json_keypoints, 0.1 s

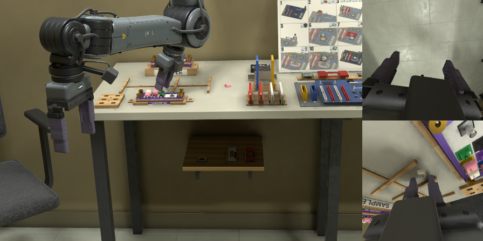R 325 -170 27, 38 -10 -92, 25 97 0, 24. L 166 627 169, 0 0 -100, 0 -100 0, 94. Base. Camera -470 1595 616, 36 -87 -35, -93 -37 -5
{"right": {"points": [279.0, -157.9, 137.3, 319.0, -191.4, 27.0, 330.0, -148.5, 26.9]}, "left": {"points": [166.2, 626.8, 288.9, 166.1, 569.9, 168.9, 166.1, 683.9, 169.0]}, "base": [0.0, 0.0, 0.000]}

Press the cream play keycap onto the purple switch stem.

{"right": {"points": [279.0, -158.0, 130.3, 319.0, -191.4, 20.0, 330.1, -148.5, 19.9]}, "left": {"points": [166.2, 626.9, 288.9, 166.1, 569.9, 168.9, 166.1, 683.9, 168.9]}, "base": [-0.1, 0.0, 0.000]}
